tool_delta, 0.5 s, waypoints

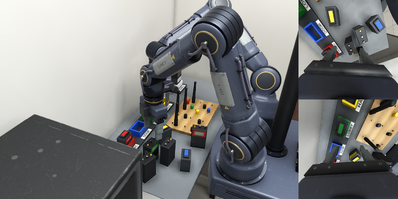R 33 635 1022, 0 100 0, 100 0 0, 74. L 16 633 835, 0 100 0, 50 0 -87, 74. Base. Camera 763, 0 52 86, 100 -1 0

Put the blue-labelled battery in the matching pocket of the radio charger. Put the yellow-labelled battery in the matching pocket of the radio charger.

R424526510500500433500 L569589512500500566500 B500500500
